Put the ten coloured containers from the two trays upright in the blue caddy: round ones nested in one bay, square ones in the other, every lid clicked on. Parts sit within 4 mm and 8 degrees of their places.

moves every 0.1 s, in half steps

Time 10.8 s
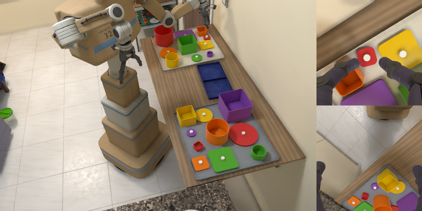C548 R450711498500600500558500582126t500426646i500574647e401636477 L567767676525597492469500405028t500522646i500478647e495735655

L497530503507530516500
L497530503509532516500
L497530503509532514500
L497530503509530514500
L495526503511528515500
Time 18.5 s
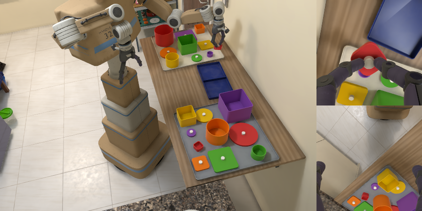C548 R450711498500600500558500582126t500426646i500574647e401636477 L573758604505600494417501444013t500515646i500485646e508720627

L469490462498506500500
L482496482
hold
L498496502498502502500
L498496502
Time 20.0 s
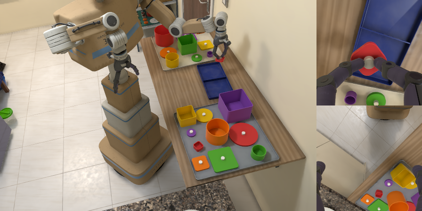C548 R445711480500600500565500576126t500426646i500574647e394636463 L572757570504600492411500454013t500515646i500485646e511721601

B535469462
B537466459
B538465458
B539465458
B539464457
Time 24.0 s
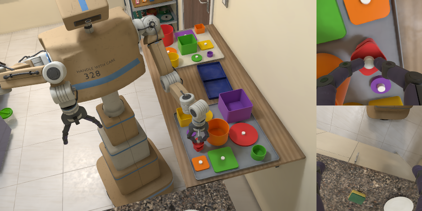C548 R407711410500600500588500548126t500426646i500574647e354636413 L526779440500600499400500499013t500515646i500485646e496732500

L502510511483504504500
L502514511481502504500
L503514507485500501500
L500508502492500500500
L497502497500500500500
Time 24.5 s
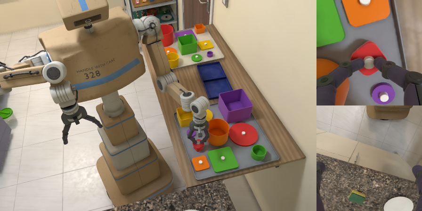C548 R407711410500600500588500548126t500426646i500574647e354636413 L527783441498599487400498500013t500515646i500485646e492737505

L495504493515500497500
L498508491526500495500
L499510496519500496500
L500512502
L499514504
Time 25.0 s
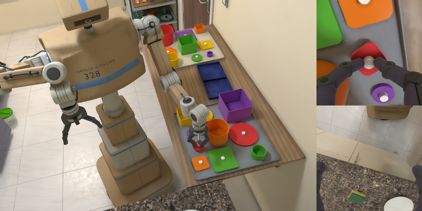C548 R407711410500600500588500548126t500426646i500574647e354636413 L526785439500600500400500500013t500515646i500485646e495732500

L499518506500500500500
L499520506
hold
hold
hold
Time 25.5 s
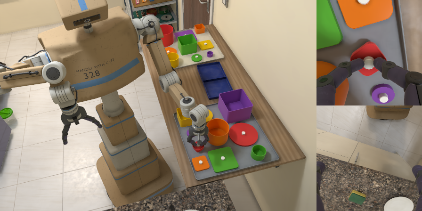C548 R406711410500600500588500548126t500426646i500574647e354636412 L526785439500600500400500501013t500514645i500485645e495732499

hold
L501510506
L499504506
L499498506
L501488506
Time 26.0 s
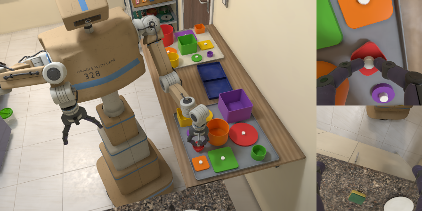C548 R407711410500600500588500548126t500426646i500574647e354636413 L526785439500600500400500501013t500514645i500485646e495732499

L501466504
L507440497498498500500t500491496i500511496
L526422483496494499500
L547416472494488501500
L568424470492482500500
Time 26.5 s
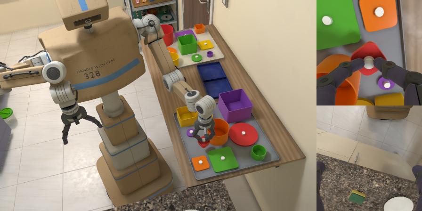C548 R407711410500600500588500548126t500426646i500574647e354636413 L532770436500600497400500496013t500514645i500485646e500726495

L584434474490478500500
L590446493488474497500
L593454515486472497500
L589458534487472495500
L578464546489474495500
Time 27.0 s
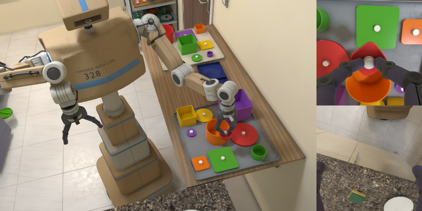C548 R407711410500600500588500548126t500426646i500574647e353636413 L559755436504599486405500469013t500514645i500485646e512715493

L555476545493478496500
L535486536497484497500
L516492520498492498500
hold
hold
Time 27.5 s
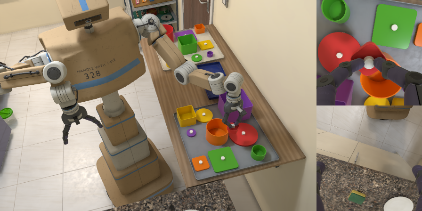C548 R407711410500600500588500548126t500426646i500574647e354636413 L566753442507598484408500460013t500514645i500485646e516716497

hold
B498501500
B490504500
B480508500
B469511500
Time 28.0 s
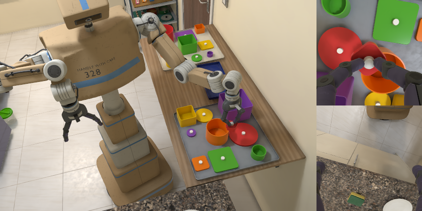C548 R406712413500600501588500548126t500426646i500574647e353636417 L566753446507598484408500460013t500514645i500485646e515716502

B460515500
B452518500
B446521500
B441522500
B438523500
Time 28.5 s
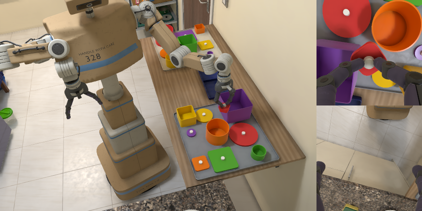C548 R402711446500600500588500548126t500426646i500574647e349636445 L561753478507598484408500460013t500514645i500485646e511716529

B438523500
B440523500
B443522500
B448520500
B455517500
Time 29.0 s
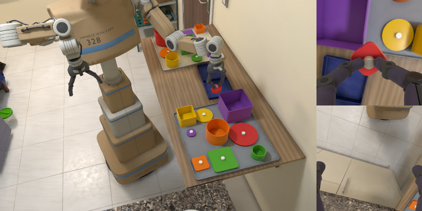C548 R397711480500600500588500548126t500426646i500574647e344636479 L556753512507598484408500460013t500514645i500485646e506715563

B464514500
B473510500
B484506500
hold
hold
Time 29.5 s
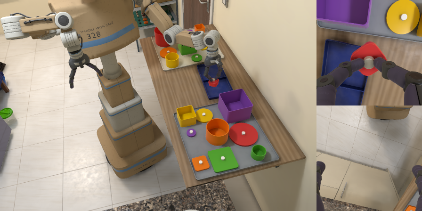C548 R396711490500600500588500548126t500426646i500574647e343636492 L555753522507598484408500460013t500514645i500485646e504715576

hold
hold
hold
hold
hold
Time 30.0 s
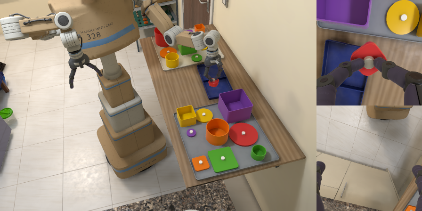C548 R396711490500600500588500548126t500426646i500574647e342636492 L555753522507598484408500460013t500514645i500485646e504716576

hold
hold
hold
hold
L507488522496494499500
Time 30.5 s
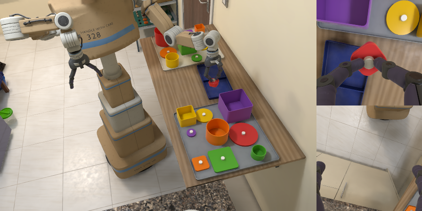C548 R396711490500600500588500548126t500426646i500574647e342636492 L555752522507598483408500460013t500514645i500485646e504716576

L521484546495486497500
L533490571493476494500
L541498591491468494500
L543502602491464494500
L537506602493464494500
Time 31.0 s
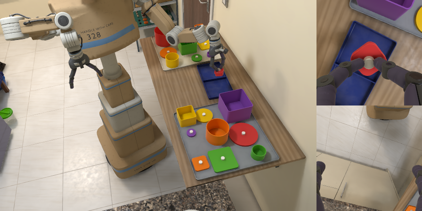C548 R396711490500600500588500548126t500426646i500574647e342636492 L566752544518596479422500437013t500514645i500485646e507725589

L532506604497462497500
L530506605498462498500
L524506604500462498500
L520506605500462500500
L515506606500462500500
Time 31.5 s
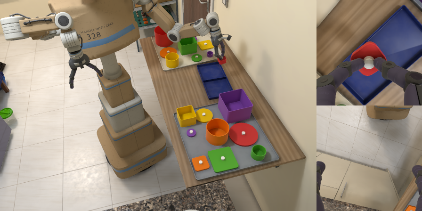C548 R396711490500600500588500548126t500426646i500574647e342636492 L573754573526595484449499414013t500514645i500485646e508731607

L512506601502462500500
L508506602503460503500
L502506599503462503500
L500506600502462502500
L496506600502462502500
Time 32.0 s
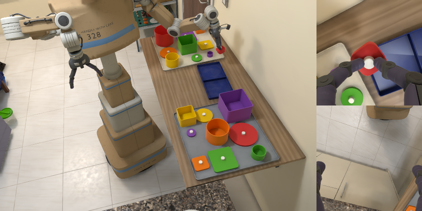C548 R396711490500600500588500548126t500426646i500574647e342636492 L575757598527596494480500402013t500514645i500485646e508733624

L494506601502462502500e486508542
L490506598502462502500e480510533
L489506596502462502500e481508529
L487506595502462502500e483506529
L484506597501462504500e483506529
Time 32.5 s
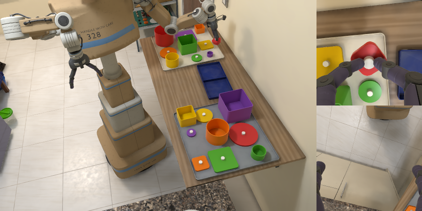C548 R396711490500600500588500548126t500426646i500574647e342636492 L573759625525597504516500401013t500514645i500485646e503736634

L483506595501462504500e485502529
L481506596500462502500
L479506596500462502500
L477506593499462504500
L477506593499462506500
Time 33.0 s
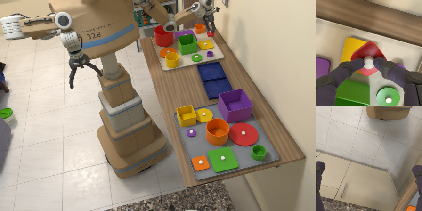C548 R396711490500600500588500548126t500426646i500574647e342636492 L568762654519598511553499415013t500514645i500485646e499736643

L477506593499462506500
L475506595499462506500
L472506596497464505500
L472506596494464507500
L473508594492464506500
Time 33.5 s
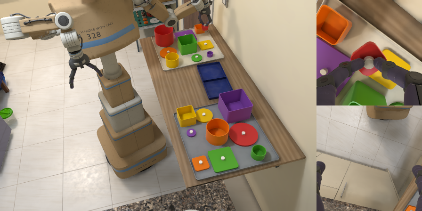C548 R396711490500600500588500548126t500426646i500574647e342636492 L561765680509599510579500439013t500514645i500485646e499732651

L473508594490464508500
L474506588490468508500
L475508585488470508500
L480510561490478506500t500492497i500512495
L487510538495488503500
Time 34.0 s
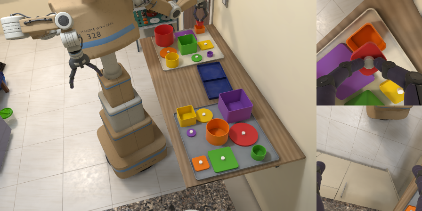C548 R396711490500600500588500548126t500426646i500574647e342636492 L555768700501600501592500462013t500514645i500485646e505722659

L492506517500494502500
L495500505
hold
hold
hold
L501514504
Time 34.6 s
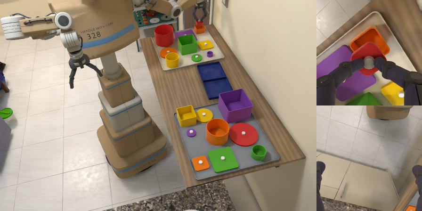C548 R396711490500600500588500548126t500426646i500574647e342636492 L555769702500600501593500463013t500515646i500485646e505721659

L505532507
L503544505
L500548502
L498540502
L498532502
